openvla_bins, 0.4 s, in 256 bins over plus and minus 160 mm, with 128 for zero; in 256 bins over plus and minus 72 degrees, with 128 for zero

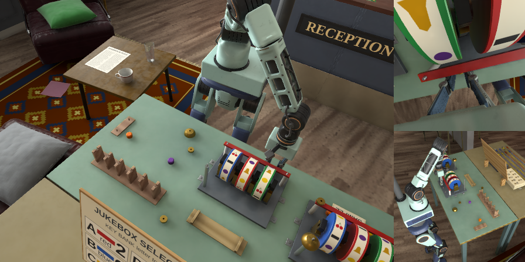R 277 139 975, -4 64 77, -85 -42 32, 23. Base. Camera 855, 5 -65 -76

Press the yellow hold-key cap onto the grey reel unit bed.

128 131 132 128 128 128 2 128 128 128
